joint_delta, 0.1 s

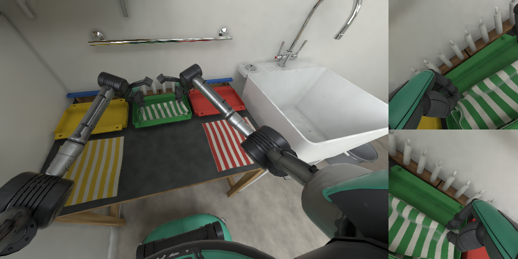R joints 57 12 -35 71 20 -70 31, 683 -88 63, 0 10 -99, 100 0 0, 1, tips 14 39 123, 25 49 125, 6 61 123, -10 43 56, -22 41 51. L joints 55 13 -34 74 19 -71 30, 678 94 62, 1 -9 -100, -100 1 -1, 0, tips 17 -52 120, 24 -55 125, 6 -50 121, -10 -43 56, -22 -42 51. Torso joints 200. Base. Head -14 42. Camera 157 -21 499, 59 -18 -79, -24 -97 4

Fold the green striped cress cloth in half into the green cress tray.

R519483498441500535487499t502509497i497493498m500500500r500500500l501499501 L523491486441509537496500t501484491i496515494m499506496r500500500l501500501
